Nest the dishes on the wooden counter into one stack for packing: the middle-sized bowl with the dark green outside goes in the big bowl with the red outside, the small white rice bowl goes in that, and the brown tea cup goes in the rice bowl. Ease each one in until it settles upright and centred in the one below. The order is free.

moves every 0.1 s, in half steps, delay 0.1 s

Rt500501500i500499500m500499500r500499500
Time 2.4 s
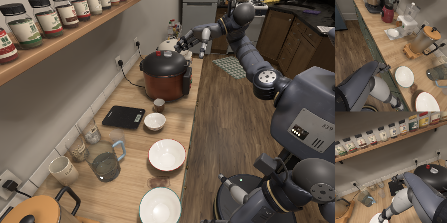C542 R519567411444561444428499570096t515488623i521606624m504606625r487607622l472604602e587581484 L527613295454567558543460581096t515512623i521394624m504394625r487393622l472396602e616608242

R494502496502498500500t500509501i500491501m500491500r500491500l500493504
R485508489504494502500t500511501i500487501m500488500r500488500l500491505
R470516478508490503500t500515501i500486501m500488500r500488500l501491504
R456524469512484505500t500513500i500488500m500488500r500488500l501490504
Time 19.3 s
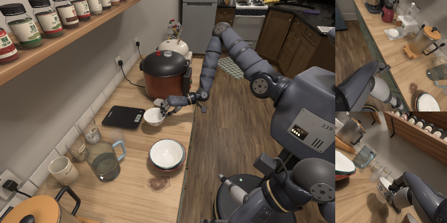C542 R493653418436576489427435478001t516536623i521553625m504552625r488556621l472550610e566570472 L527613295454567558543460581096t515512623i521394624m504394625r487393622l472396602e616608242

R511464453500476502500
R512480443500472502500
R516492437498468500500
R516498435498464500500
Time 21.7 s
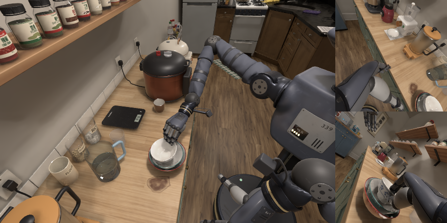C542 R502657373466583456458444428000t516537623i517553625m504550624r488552621l472550610e557588473 L527613295454567558543460581096t515512623i521394624m504394625r487393622l472396602e616608242

R502512500t499521491
R502506500500500500500
hold
hold
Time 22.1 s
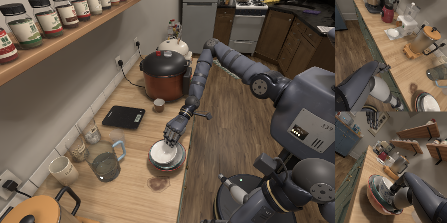C542 R503660373466583456458445428000t516537623i517553625m504550624r488551620l472550610e556591473 L527613295454567558543460581096t515512623i521394624m504394625r487393622l472396602e616608242

Rt498520492i503484493
hold
R500500498t498516494i502487494m500496498r500499499
R500498498t499506498i498495498m500499499r500499499
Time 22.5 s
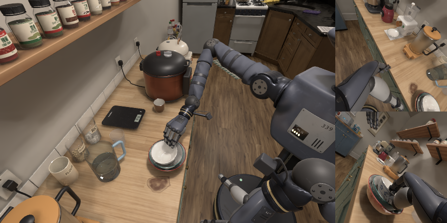C542 R503660373466583456458445428000t516536623i521553625m504550624r488552621l472550610e556591473 L527613295454567558543460581096t515512623i521394624m504394625r487393622l472396602e616608242

R500496500t499500500i496501500m500501500r500499499l500501500
R500494500t499499500i497502500m500502500r500501500l500503500
R502496500t499498500i498503500m500503500r500503500l500504500
R502496500t500497500i499504500m500504500r500504500l500505500
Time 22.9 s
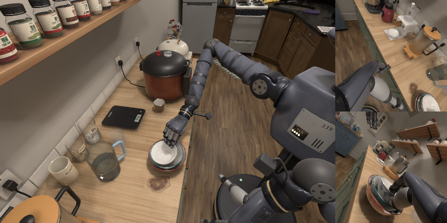C542 R502660373466583456458445428004t516534624i518554625m504552624r488553621l472551610e556591473 L527613295454567558543460581096t515512623i521394624m504394625r487393622l472396602e616608242

Rt499495500i500508500m500509501r500508500l500511500
R500500500t499495500l500508500
Rt499495500i502504500r500505501l500506500
Rt499495500m500502500l500504500
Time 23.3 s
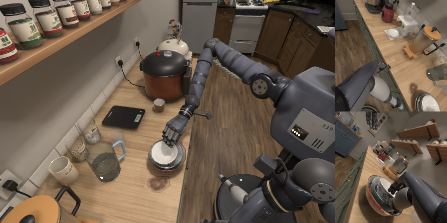C542 R503659373466583456458445428015t516531624i517561625m504560625r488561621l472561610e556590473 L527613295454567558543460581096t515512623i521394624m504394625r487393622l472396602e616608242

Rt499495501i503500500m500501500
hold
hold
hold
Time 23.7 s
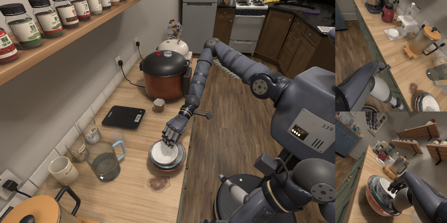C542 R503659373466583456458445428019t515528624i520562625m504562625r488563622l472565610e556590473 L527613295454567558543460581096t515512623i521394624m504394625r487393622l472396602e616608242

R500500502
R502496504
R504486504t500497501e504474500
R505474508502500500500
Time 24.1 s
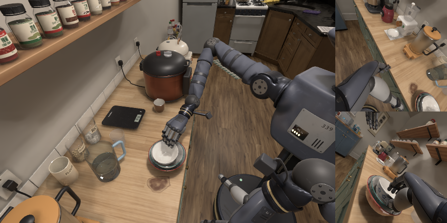C542 R503658373466583456458445428019t515528624i521562625m504562625r488563622l472565610e557589473 L527613295454567558543460581096t515512623i521394624m504394625r487393622l472396602e616608242

R505464514504502500500
R503454520504504500500t500496500i500506500m500506500r500506500l500505500
R500458534508508499500t500489499i500514500m500514500r500511500l500514500
R495466548514512499500t501482499i500521500m500520500r500517500l498521500
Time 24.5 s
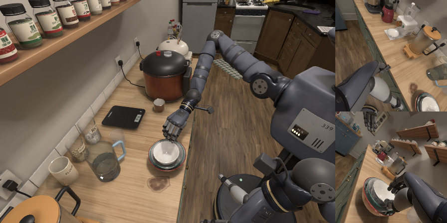C542 R503651377465584459456447428024t514524625i521563625m504563625r488564622l472566610e560579473 L527613295454567558543460581096t515512623i521394624m504394625r487393622l472396602e616608242

R488482563522518501500t501477499i500525500m500524500r500522501l499523498e528410470
R483496573526522500500t500477500i500521500m500523500r500524499l500520495e519406455
R481504577528522500500t500486500i500515500m500517500r500519499l502512495e512412445
R479506582530524500500i500508500l501506497e506424443
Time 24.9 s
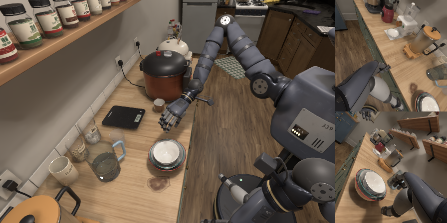C542 R501647390461589476447457427077t515500625i521592626m504591626r488589622l471594608e566561467 L527613295454567558543460581096t515512623i521394624m504394625r487393622l472396602e616608242

R479506582530524500500e505440450
R479506582530524500500e501454454
R480508584530524500500e495460452
R478508584530524500500e491468455
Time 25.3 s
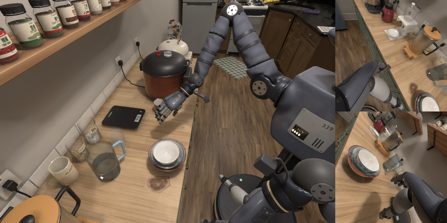C542 R496649409460591503434473430091t515494624i521600626m504600625r488600621l473597606e568547457 L527613295454567558543460581096t515512623i521394624m504394625r487393622l472396602e616608242

R477508582528524500500e487478461
R479506580528524500500e484484465
R479506582530524500500e478490469
R477508582530524500500e474498474
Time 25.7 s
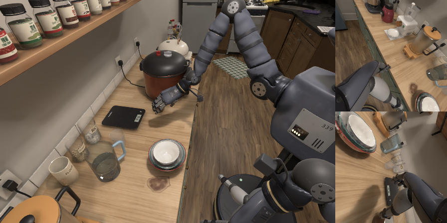C542 R492650428463588529422487438091t515494624i521600626m504600625r488600621l473597606e565542448 L527613295454567558543460581096t515512623i521394624m504394625r487393622l472396602e616608242

R481508571526522500500e475504480
R484508559522518501500e479506485
R489504543516514501500e483506491
R494502528510508501500e488506495
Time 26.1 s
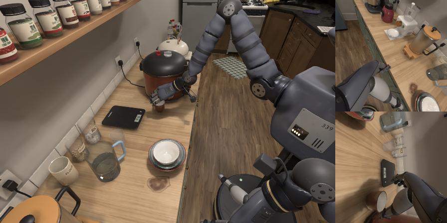C542 R488652445469580551413498450091t515494624i521600626m504600625r488600621l473597606e560543444 L527613295454567558543460581096t515512623i521394624m504394625r487393622l472396602e616608242

R497500514506504502500e494502496
Re498502498
hold
hold
